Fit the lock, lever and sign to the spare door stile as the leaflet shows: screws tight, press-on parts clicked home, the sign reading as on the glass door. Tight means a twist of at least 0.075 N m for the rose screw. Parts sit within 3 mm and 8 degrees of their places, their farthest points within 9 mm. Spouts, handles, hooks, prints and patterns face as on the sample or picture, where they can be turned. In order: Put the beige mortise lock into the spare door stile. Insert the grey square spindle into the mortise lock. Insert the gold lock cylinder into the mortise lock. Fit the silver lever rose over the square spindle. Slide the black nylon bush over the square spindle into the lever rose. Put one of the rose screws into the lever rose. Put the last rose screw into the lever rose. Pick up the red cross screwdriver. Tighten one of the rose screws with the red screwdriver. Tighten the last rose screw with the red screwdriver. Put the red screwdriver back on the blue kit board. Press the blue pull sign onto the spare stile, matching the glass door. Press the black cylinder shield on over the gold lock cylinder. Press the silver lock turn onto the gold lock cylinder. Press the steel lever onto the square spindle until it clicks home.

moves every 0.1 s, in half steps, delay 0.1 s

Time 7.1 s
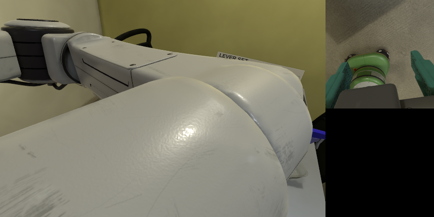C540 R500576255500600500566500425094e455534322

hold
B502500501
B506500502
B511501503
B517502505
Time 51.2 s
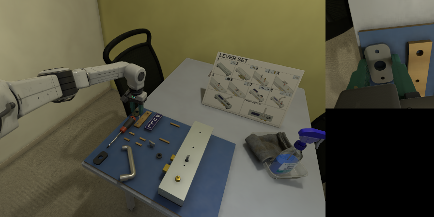C540 R478663429500600500592500462036e424583370

R500478498500500500500
R504458494
R518440475e476476508
R535436449e474478506
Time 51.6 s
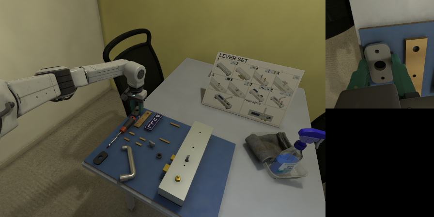C540 R478657428500600500592500462036e421580371

R551450426500502500500e482490501
R564470407498504500500e496502498
R569478399e508508497
R569478399498502500500e516508499
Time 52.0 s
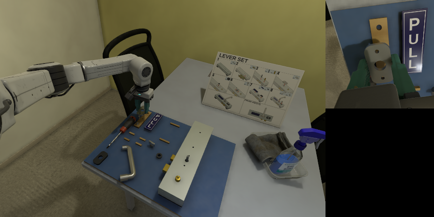C540 R492648409500600500592500460036e419580371

R569480399500504500500e524508500
R569480399e532504504
R569478401498502500500
R569478401498504500500
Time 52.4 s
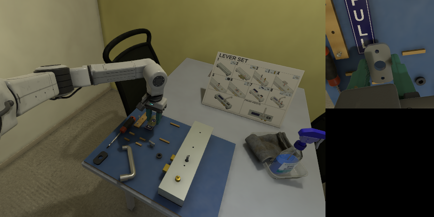C540 R505644390500600501591500458036e425581371

R569478399
R569478399500502500500e560504500
R569480401500502500500e568500499
R567480401500504500500e576502495
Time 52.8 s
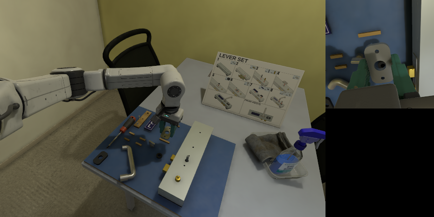C540 R521639365500600500590500456036e439582371

R566480405e574504491
R558484414e571500489
R542498439500502498500
R524512464
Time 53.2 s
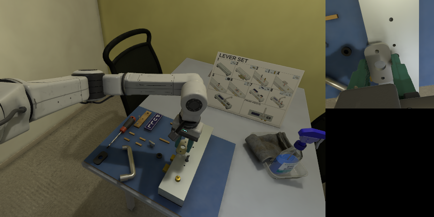C540 R532636349500600501589501455036e453582369

R511512483
hold
hold
hold
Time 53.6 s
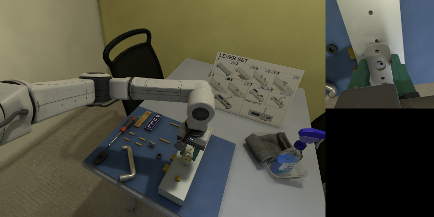C540 R534638346500600500589500454036e455584368

hold
R500510502
R500520502
R500526500
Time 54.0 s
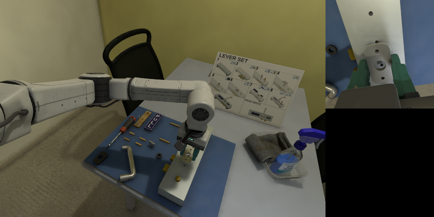C540 R534640346500600500589500454036e454585367

R500528500
R498530500
R498528500
R500518500
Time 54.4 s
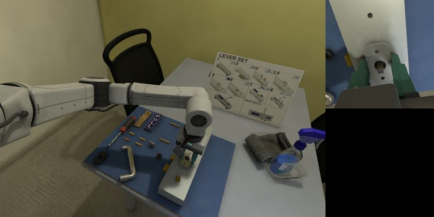C540 R534646346500600500589500454036e454588366

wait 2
R500500500
R500500500500500500510
R500500500500500500508
hold
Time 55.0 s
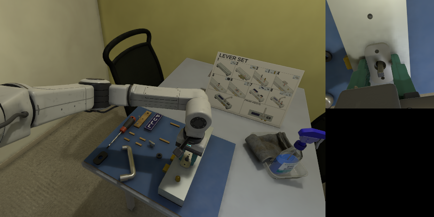C540 R534647346500600500589500455036e454588366

hold
hold
hold
R500494500
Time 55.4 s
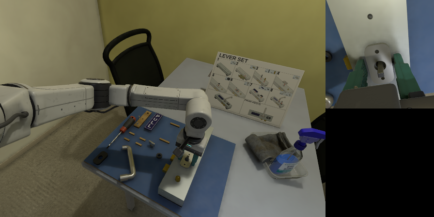C540 R534647346500600500589500454044e454588366

R500476500e501484508
R494458502e497476514
R469454518500504500500
R442462534500508500494
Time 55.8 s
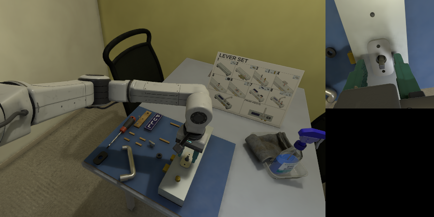C540 R530639349500600501588500453044e451584368

R417490550500510500500
R408522555500512500500e398504505
R417548550498512502500e410510496
R436560537498508502500e433518489
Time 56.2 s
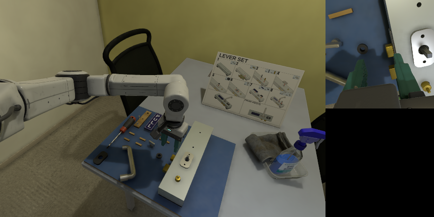C540 R514643358500600500584500446044e432585370

R463560521500504500500e463522487
R487548509
R498528502
hold
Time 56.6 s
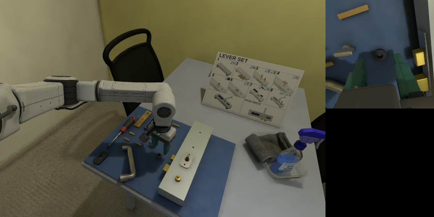C540 R509653361500600500583500445038e427589367

hold
R500498498
hold
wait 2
R498512498
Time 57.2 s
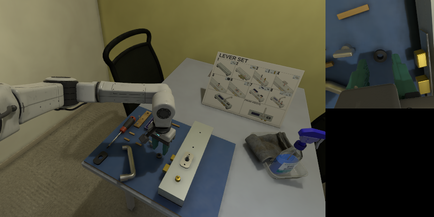C540 R509653361500600500583500445038e427589367

R498526494
R498530494
R498526498
R498524500
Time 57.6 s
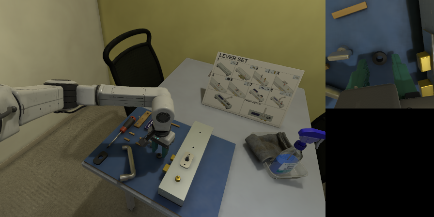C540 R509659360500600500583500445038e426592366

R500522498500502500462
R500514498
R500504500
hold
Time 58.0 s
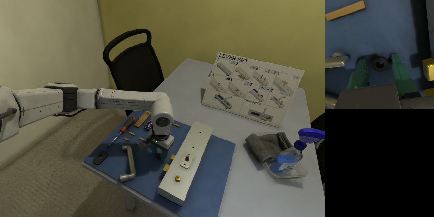C540 R508662360500600500583500444034e426593365

hold
hold
hold
hold
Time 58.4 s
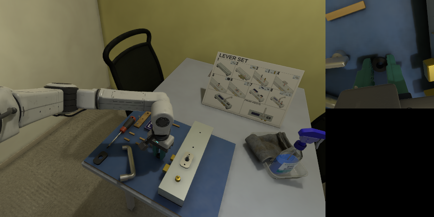C540 R508662360500600500583500444023e426593365

R500496500
R500478500
R504454498e503476516
R514430493e515466521
R529416484500504502500e532464522
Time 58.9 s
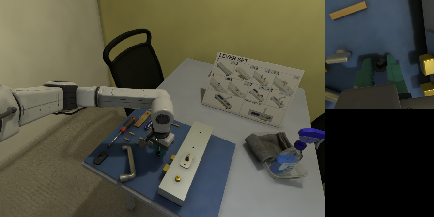C540 R509655360500600500583500444023e427589367

R554420468500510500500e562466520
R579430456500514500500e587468516
R591444450500514500500e603472507
R587456450500514500500e600476499
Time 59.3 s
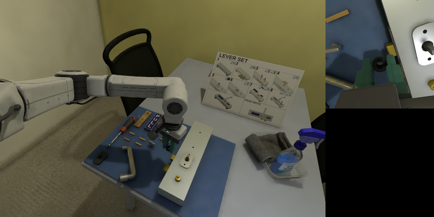C540 R522639353500600500578500438023e444582370

R563480461500510500500
R539502479500506500500
R517508491
hold
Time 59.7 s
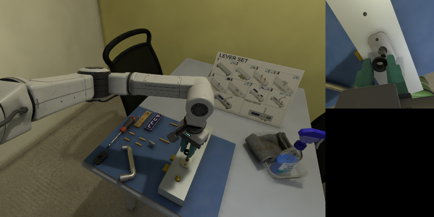C540 R534636346499600500574501433023e455580369

R500500500500500498500
hold
R500502500
R500510500
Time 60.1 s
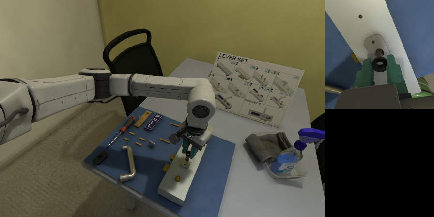C540 R534636346500600500574500433023e455581369

R500518500
R498526502
R498528502
R500526500
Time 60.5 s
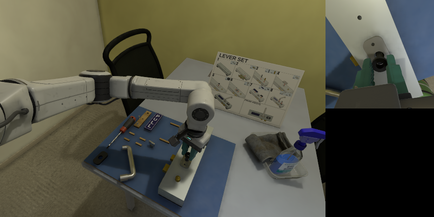C540 R534641346500600500574500433023e454583368

R502522498
R500514500
hold
hold
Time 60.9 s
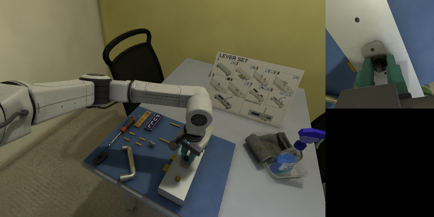C540 R534644346500600500574500433023e454585367

R500498500
R500494502
R500498502
R500504500
hold
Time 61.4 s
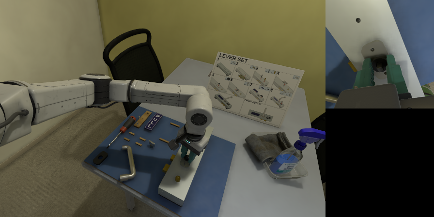C540 R534644346500600500574500433023e454585367

hold
R498498498
R498494498
R500498498
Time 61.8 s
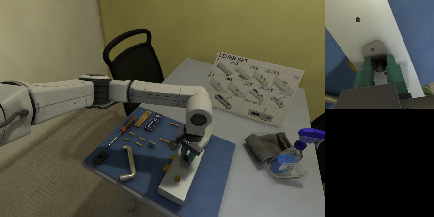C540 R534644346500600500574500433023e454585367

R500504500e502494502
hold
R500502500
hold
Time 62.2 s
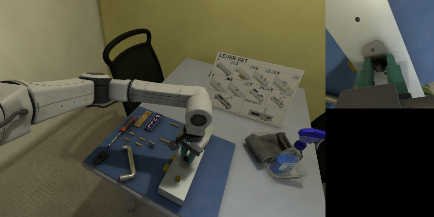C540 R534644346500600500574500433023e454584368

hold
R500514500
R500524500
R500524500
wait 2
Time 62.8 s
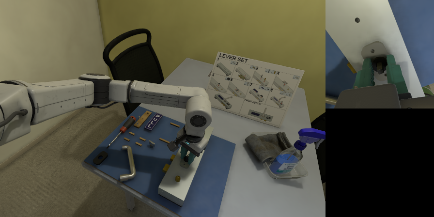C540 R534645346500600500574500433023e454585367

R500510500
R500502500500500500510
R500500500
hold
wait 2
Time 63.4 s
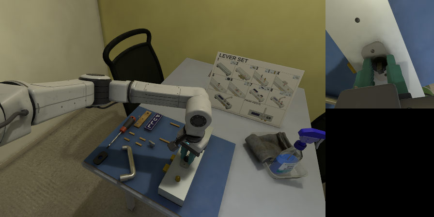C540 R534645346500600500574500433025e454585367

hold
R500496500
R500478500
R496458506500502500500
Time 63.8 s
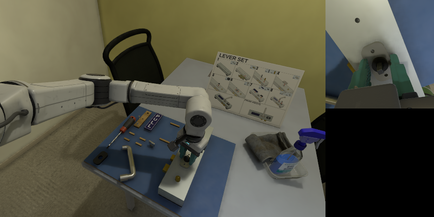C540 R534645346500600500574500433033e454584368

R478448526500512500500
R457452549500522500488
R439480570500532500500e429472523
R428512585500538500500e417482516
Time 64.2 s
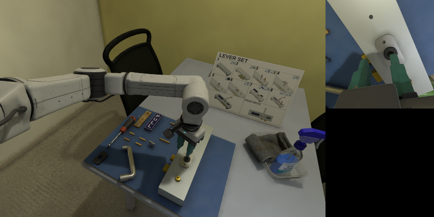C540 R526635356501600500563500423033e445578372

R422526592500542500500e412486510
R420528592500542500500
R420528590500542502500
R420528592500542502500
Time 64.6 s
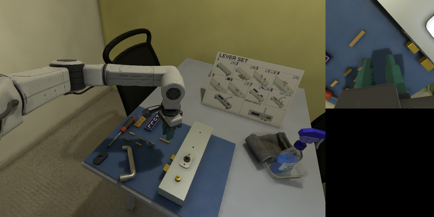C540 R512640373501600500540499409021e427576373

R422526592502542500500
R422526590502542500500e443490494
R426526585500540500500e456488495
R433524579500536500500e466490496
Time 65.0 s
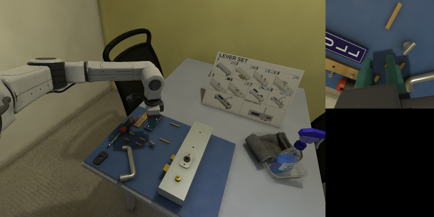C540 R493647395500600499507499400021e415575372

R448518562502528500500
R465510541502520500500
R481504519
hold
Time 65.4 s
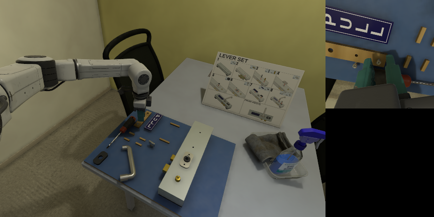C540 R485650404500600500492500400021e411574371

hold
hold
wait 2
R502498500
hold
